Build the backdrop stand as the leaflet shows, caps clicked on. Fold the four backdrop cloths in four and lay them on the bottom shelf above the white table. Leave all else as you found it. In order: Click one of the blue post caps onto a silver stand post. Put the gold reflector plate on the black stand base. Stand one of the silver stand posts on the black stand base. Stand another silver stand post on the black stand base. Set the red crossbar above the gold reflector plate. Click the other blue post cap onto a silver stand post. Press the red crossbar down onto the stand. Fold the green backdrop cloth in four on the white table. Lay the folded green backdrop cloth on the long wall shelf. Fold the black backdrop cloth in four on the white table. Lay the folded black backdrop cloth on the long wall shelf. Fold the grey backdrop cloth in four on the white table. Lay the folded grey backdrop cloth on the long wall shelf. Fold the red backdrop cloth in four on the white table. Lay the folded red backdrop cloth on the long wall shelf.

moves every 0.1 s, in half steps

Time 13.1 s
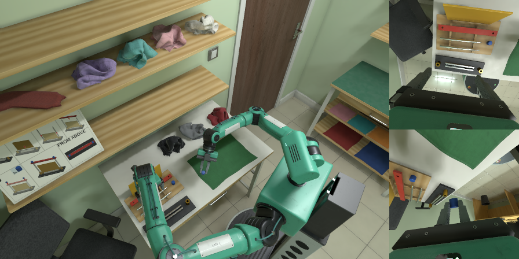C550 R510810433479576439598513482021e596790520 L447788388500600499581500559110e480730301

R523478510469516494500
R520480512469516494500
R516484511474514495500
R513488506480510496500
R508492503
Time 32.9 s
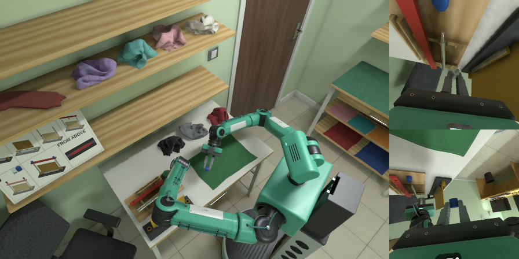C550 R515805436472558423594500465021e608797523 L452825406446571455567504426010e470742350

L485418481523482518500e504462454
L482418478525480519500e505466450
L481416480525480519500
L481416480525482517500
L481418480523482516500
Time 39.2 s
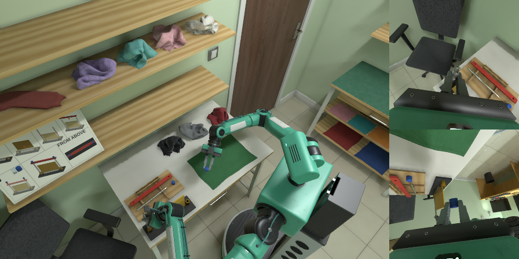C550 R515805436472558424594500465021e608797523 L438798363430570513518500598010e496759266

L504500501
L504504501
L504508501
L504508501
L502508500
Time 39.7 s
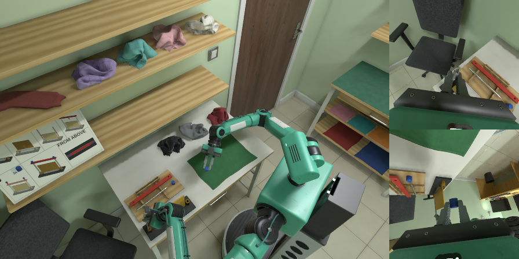C550 R515805436472558424594500465021e608797523 L438800363430570513518500598010e496760266

L502506500
L502504500
hold
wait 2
L504500501
L504504501
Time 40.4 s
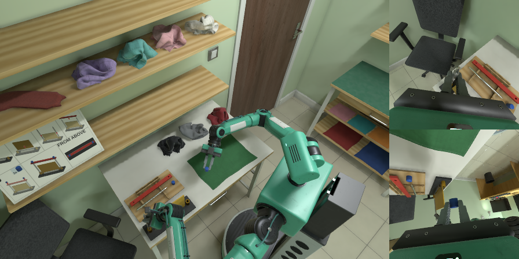C550 R515805436472558424594500465021e608797523 L438801363430570513518500598010e496760266

L504510501
L502512500
L502512500502500500500
L504512501
L504514501
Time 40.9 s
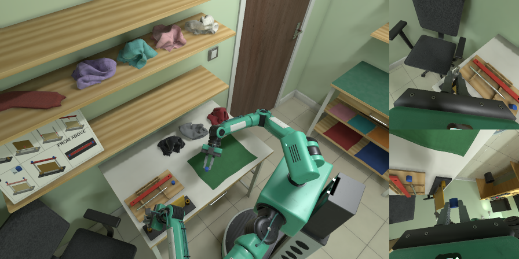C550 R515805436472558424594500465021e608797523 L438804363430570513517500598010e496760266

L504514503
L502510502e497494506
L502512500e497494504
hold
hold
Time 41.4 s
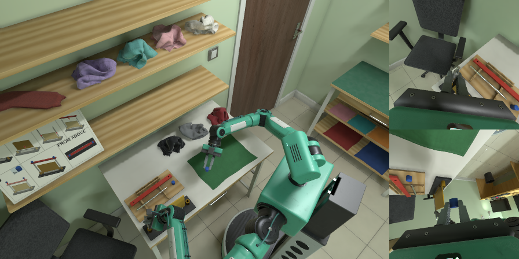C550 R515805436472558424594500465021e608797523 L438806363429569513517500598010e496760266

hold
hold
L502518500
L502524500
L502530500
L500534500
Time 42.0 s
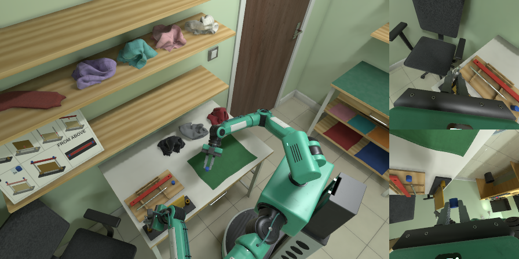C550 R516805436472558424594500465021e608797523 L438806363428568513517500598011e496760266

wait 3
L502522498
hold
hold
L502510498
L502502498501500494518
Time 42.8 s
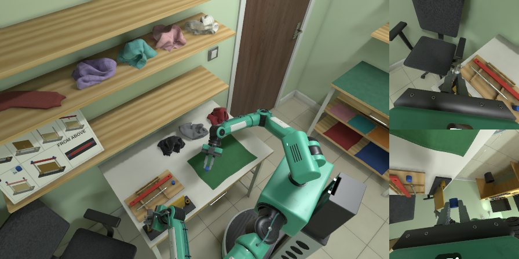C550 R515805436472558424594500465021e608797523 L438807363428568513518500598010e496760266

L502498500
hold
hold
hold
hold
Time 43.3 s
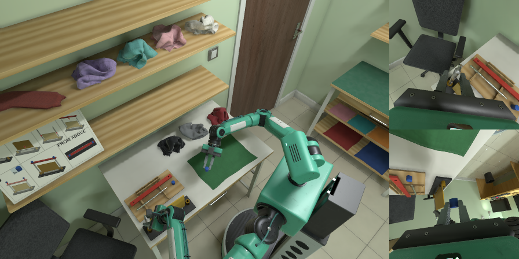C550 R515805436472558424594500465021e608797523 L438807363430570513517499598028e496760266

hold
L514490499
L527480497
L543468496
L551462497498500500500
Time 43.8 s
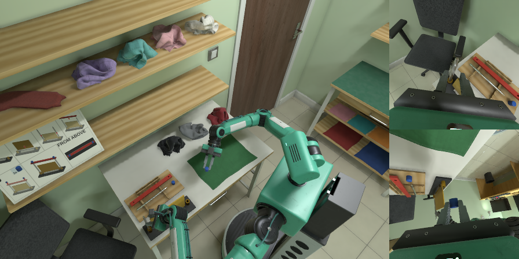C550 R515805436472558424594500465021e608797523 L443804363430570513518499598028e498760265

L546464504492504501500
L534472512486508499500
L523480520478514500500
L516486525471518501500
L511486528469518501500e461470546
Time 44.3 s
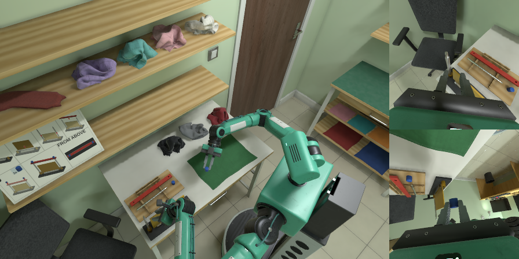C550 R515805436472558424594500465021e608797523 L451798366431572509527514595028e493757269

L509486528469518501500e463466548
L509488528469518501500e466462553
L509488528469520501500e468468551
L507486528469520501500
L509488528469518501500
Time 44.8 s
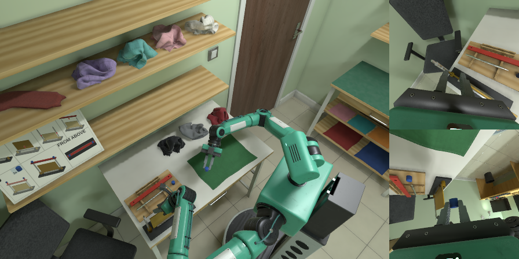C550 R515805436472558424594500465021e608797523 L452795374432573501542539582028e485749281

L509490528469518501500
L507486530469518501500
L507486528469518501500
L507488528469520501500
L507492528469520501500
